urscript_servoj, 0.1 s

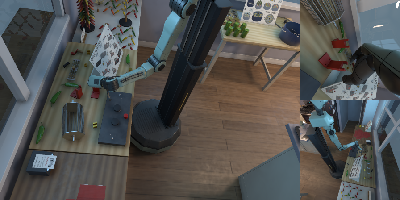R joints -16 8 87 -53 -88 27, 550 -56 149, -29 -59 -75, 90 -44 1, 38, tips 19 16 149, 19 96 150, 8 52 90, -13 49 80. Torso joints 824. Base. Camera 725 895 1352, -32 -49 -81, -92 37 15
servoj([-0.2818, 0.1362, 1.5270, -0.9229, -1.5336, 0.4665])
rq_move(170)
set_thumb([0.019, 0.016, 0.149])
set_index([0.019, 0.096, 0.150])
set_middle([0.008, 0.052, 0.090])
set_ring([-0.013, 0.049, 0.080])
set_torso([0.824])
set_base([0.000, 0.000, 0.0000])

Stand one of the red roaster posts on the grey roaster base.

servoj([-0.2404, 0.1828, 1.4044, -0.9999, -1.5002, 0.4498])
rq_move(166)
set_thumb([0.019, 0.015, 0.149])
